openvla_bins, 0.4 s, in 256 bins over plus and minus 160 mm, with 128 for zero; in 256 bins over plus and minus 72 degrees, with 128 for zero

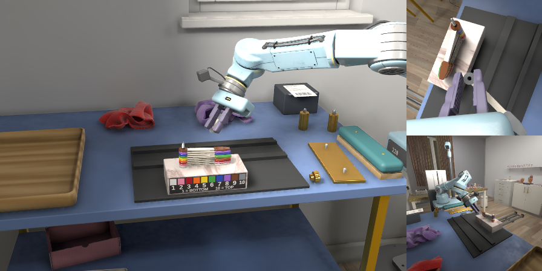R 19 -26 1102, -51 85 -10, -66 -31 68, 19. Camera 547, 1 -91 -41

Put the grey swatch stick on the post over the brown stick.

120 122 107 128 153 139 46
